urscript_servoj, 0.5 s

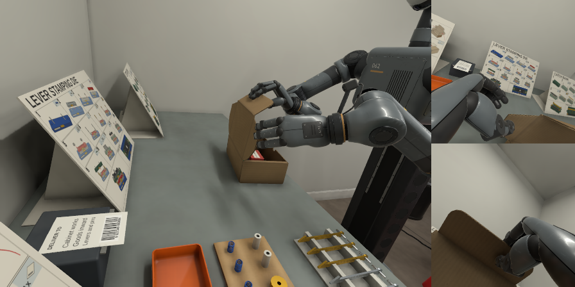R joints 45 29 -69 92 -60 -76 104, 636 13 242, 95 -6 -30, 30 -2 95, 0, tips 16 37 123, 24 52 125, 6 52 125, -13 53 122. L joints 19 31 2 101 62 -55 46, 673 229 203, 23 -86 -47, -97 -25 -1, 33, tips 17 -22 124, 26 -72 125, 6 -72 125, -15 -72 121. Torso joints 641. Base. Camera 921 711 369, -22 -90 -38, -98 19 11
servoj([0.7819, 0.5011, -1.2059, 1.6022, -1.0532, -1.3262, 1.8110]) # right
rq_move(255) # right
set_thumb([0.016, 0.037, 0.123]) # right
set_index([0.024, 0.052, 0.125]) # right
set_middle([0.006, 0.052, 0.125]) # right
set_ring([-0.013, 0.053, 0.122]) # right
servoj([0.3287, 0.5482, 0.0311, 1.7687, 1.0816, -0.9618, 0.8067]) # left
rq_move(166) # left
set_thumb([0.017, -0.022, 0.124]) # left
set_index([0.026, -0.072, 0.125]) # left
set_middle([0.006, -0.072, 0.125]) # left
set_ring([-0.015, -0.072, 0.121]) # left
set_torso([0.641])
set_base([0.000, 0.000, 0.0000])

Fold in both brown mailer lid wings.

servoj([0.8007, 0.4054, -1.3327, 1.2329, -1.4150, -1.4970, 2.1668]) # right
rq_move(254) # right
set_thumb([0.019, 0.049, 0.119]) # right
set_index([0.023, 0.044, 0.121]) # right
set_middle([0.006, 0.047, 0.122]) # right
set_ring([-0.013, 0.049, 0.120]) # right
servoj([0.3291, 0.5474, 0.0305, 1.7645, 1.0832, -0.9599, 0.8032]) # left
rq_move(165) # left
set_torso([0.642])
set_base([0.000, 0.000, -0.0002])
